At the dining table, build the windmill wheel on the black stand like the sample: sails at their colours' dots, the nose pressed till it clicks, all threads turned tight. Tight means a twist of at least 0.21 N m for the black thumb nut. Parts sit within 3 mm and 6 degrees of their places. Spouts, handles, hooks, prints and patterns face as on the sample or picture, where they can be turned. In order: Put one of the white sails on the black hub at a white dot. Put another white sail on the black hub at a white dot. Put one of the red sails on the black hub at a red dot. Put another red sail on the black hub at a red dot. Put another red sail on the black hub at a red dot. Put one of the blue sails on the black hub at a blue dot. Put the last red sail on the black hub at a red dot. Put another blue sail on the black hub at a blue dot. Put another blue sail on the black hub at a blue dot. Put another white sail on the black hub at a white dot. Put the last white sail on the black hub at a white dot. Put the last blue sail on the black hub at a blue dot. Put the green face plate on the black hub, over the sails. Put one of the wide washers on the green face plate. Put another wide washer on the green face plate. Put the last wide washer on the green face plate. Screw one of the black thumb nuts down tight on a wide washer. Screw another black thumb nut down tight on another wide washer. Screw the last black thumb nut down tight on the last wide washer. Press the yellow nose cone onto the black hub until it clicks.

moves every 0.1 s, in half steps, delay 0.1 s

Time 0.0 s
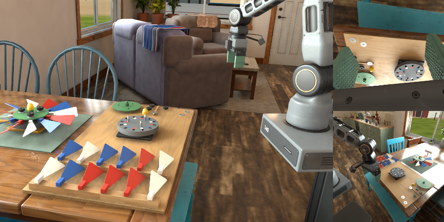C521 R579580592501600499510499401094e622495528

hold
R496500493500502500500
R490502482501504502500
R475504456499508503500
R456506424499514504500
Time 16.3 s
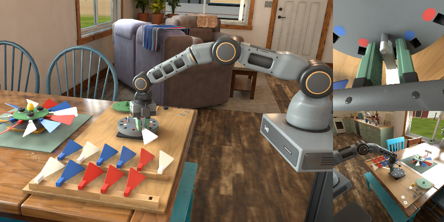C521 R483642553500600500595500532022e557554534

R500490500
R500476500
R501460497500504500500
R502450493500510500510
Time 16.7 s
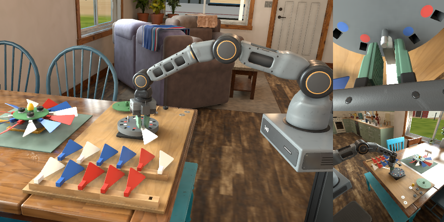C521 R483639553500600500595500532020e557553534

R505462477500532500500
R511484456500560500500
R516498440500584500500
R519500432500596500500
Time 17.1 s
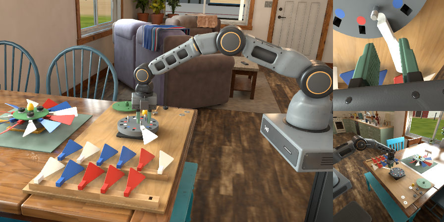C521 R485633547500600500600500501030e559545531

R521500430499602498500
R520500428499604498500
R518500428500604500500
R518500428500604500500
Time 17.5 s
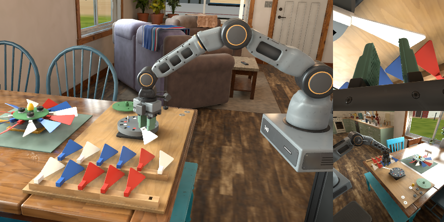C521 R489633532501600501574500433030e561539524

R518500428497602499500
R520500428497602499500
R520500428499604498500
R520500428499604498500
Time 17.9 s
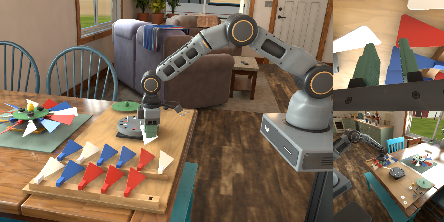C521 R493633516501600500507500400030e562534517

R519500430497604499500
R519500430497602499500
R520500428497604499500
R519500426497604499500
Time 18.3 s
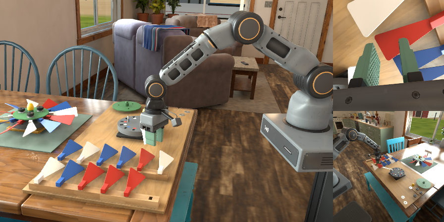C521 R497633501502600499437500422030e564532509

R518498428498604501500
R519502430497602499500
R516514435497592499500
R515530444498580501500
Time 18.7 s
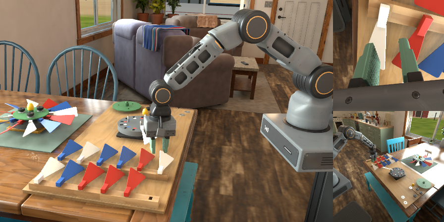C521 R501633486500600497401500486030e566530502

R509542465500552500500
R505546484500526500500
R501534496
R500516500
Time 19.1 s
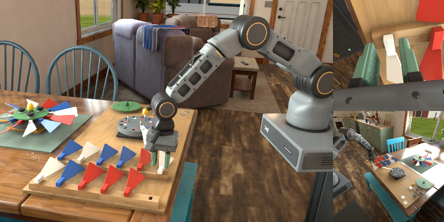C521 R503642479499600498402500519030e565534497

hold
hold
hold
R500510500
R500518500497500499500
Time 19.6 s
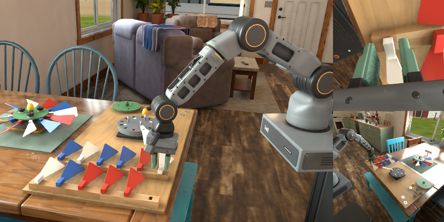C521 R503643479499600497402500519030e564535497

R500522500
R498520501500500500470
R499514498
hold
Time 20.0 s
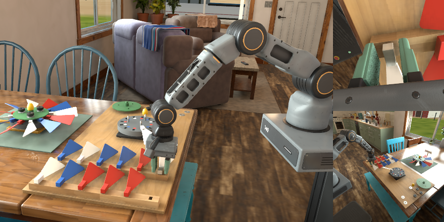C521 R503647479500600496402500519030e562538497

hold
hold
hold
hold
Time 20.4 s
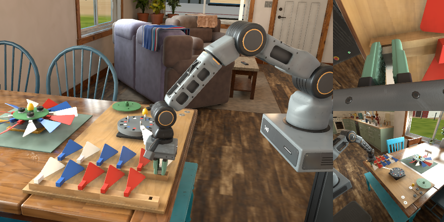C521 R503647479500600497402500519013e562539497

R501496502
R501488502
R501476502
R501466502
R501448502
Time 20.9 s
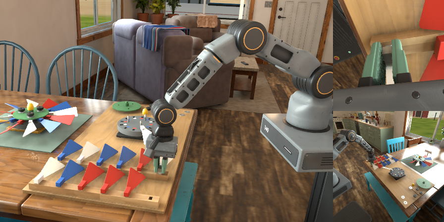C521 R503644479499600496402500519013e564536497

R499430504500502500500
R499430517500506500500
R496442539500512500500
R492468577500524500500
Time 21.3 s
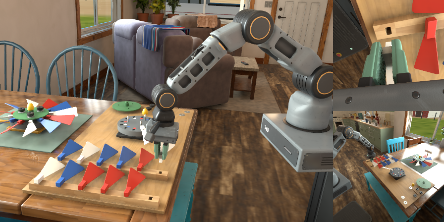C521 R503632481499600497402500521013e567529499

R488490609501534497500
R486500627502540499500
R486500629502542499500
R487500631502542499500
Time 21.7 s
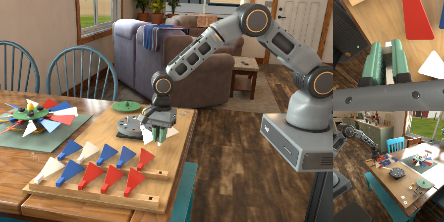C521 R501628502499600497409500542013e568526509

R487500631502540499500
R487500631502540499500
R488500628502540499500
R486500629502542499500
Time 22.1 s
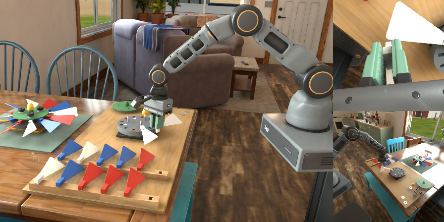C521 R498628533499600498429501570013e566529526

R487500631502542499500
R488500633502540499500
R488502627502538499500
R490514602502532499500
